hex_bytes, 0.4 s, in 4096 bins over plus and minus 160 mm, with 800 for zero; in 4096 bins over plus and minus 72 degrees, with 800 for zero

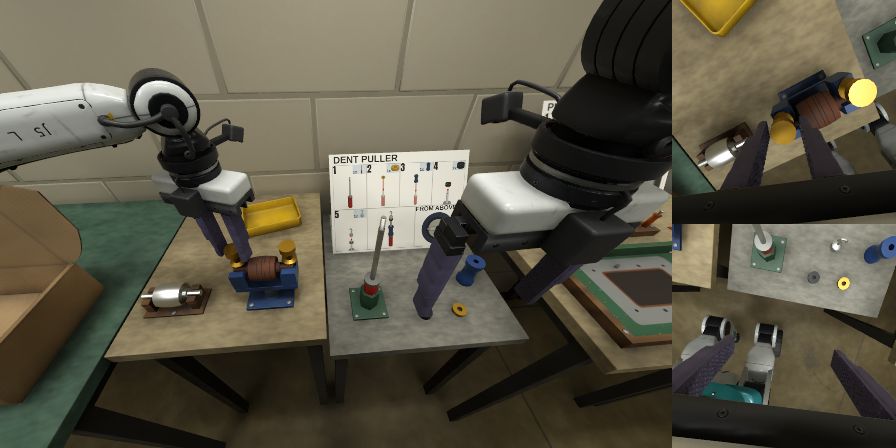R 173 262 149, 0 100 0, 99 0 12, 128. L -195 339 289, 0 100 0, 97 0 -26, 40. Base. Camera 475, 0 68 73, 100 0 0

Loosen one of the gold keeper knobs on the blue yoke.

8008008008008008000007FD7FE7FD7FD800A33DEC800800800
